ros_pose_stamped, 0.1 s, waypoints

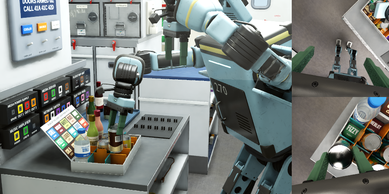R 569 12 164, 24 7 -97, 26 -97 0, 52. L 401 163 435, 0 0 -100, 0 -100 0, 110. Base. Camera 916 1370 639, -31 -92 -25, -95 32 0
right_pose: {position: {x: 0.5692, y: 0.0124, z: 0.1645}, orientation: {x: -0.983, y: -0.131, z: -0.126, w: 0.019}}
right_gripper: {position: 0.0519}
left_pose: {position: {x: 0.4006, y: 0.1628, z: 0.4351}, orientation: {x: 1.000, y: 0.001, z: 0.002, w: 0.001}}
left_gripper: {position: 0.1100}
base: {forward: 0.0000, left: 0.0000, turn_left: 0.000}

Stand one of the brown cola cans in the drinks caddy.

right_pose: {position: {x: 0.5691, y: 0.0134, z: 0.1375}, orientation: {x: -0.983, y: -0.128, z: -0.126, w: 0.018}}
right_gripper: {position: 0.0470}
left_pose: {position: {x: 0.4006, y: 0.1626, z: 0.4359}, orientation: {x: 1.000, y: 0.001, z: 0.000, w: 0.000}}
base: {forward: -0.0001, left: -0.0005, turn_left: 0.000}
